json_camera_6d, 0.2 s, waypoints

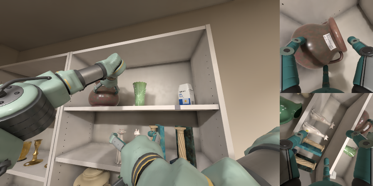R -20 167 287, -24 26 94, -2 -96 27, 116, tips 0 -66 147, 57 33 147, -57 33 147. L -205 -41 579, -43 30 85, -5 -95 31, 122, tips 0 70 147, 60 -35 147, -57 -36 147. Camera 227, 0 -98 21
{"right": {"position": [-0.020, 0.167, 0.287], "rotation": [-0.972, -0.045, -0.231, -0.019, -0.963, 0.267], "gripper": 0.116, "thumb": [0.000, -0.066, 0.147], "index": [0.057, 0.033, 0.147], "middle": [-0.057, 0.033, 0.147]}, "left": {"position": [-0.205, -0.041, 0.579], "rotation": [-0.900, -0.090, -0.426, -0.053, -0.949, 0.311], "gripper": 0.122, "thumb": [0.000, 0.070, 0.147], "index": [0.060, -0.035, 0.147], "middle": [-0.057, -0.036, 0.147]}}

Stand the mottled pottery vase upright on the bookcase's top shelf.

{"right": {"position": [-0.020, 0.167, 0.287], "rotation": [-0.972, -0.046, -0.231, -0.018, -0.963, 0.267], "gripper": 0.115, "thumb": [0.000, -0.066, 0.147], "index": [0.056, 0.033, 0.147], "middle": [-0.057, 0.033, 0.147]}, "left": {"position": [-0.205, -0.040, 0.579], "rotation": [-0.899, -0.094, -0.427, -0.049, -0.949, 0.311], "gripper": 0.124, "thumb": [0.000, 0.070, 0.147], "index": [0.060, -0.035, 0.147], "middle": [-0.059, -0.038, 0.146]}}
